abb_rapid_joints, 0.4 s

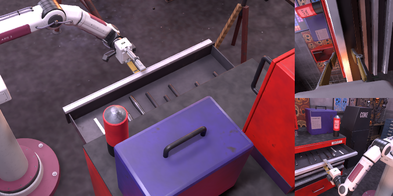R joints 0 84 56 89 -90 -130, 663 -281 832, 0 -100 1, 0 -1 -100, 56. Camera 117 -1153 2061, 33 49 -81, 84 -53 2
MoveAbsJ [0.4,83.8,55.7,89.3,-90.1,-130.4], vmax, fine, tool0;
g_MoveTo 56.3;

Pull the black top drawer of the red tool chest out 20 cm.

MoveAbsJ [-1.4,83.0,56.5,91.1,-90.6,-130.4], vmax, fine, tool0;
g_MoveTo 109.8;
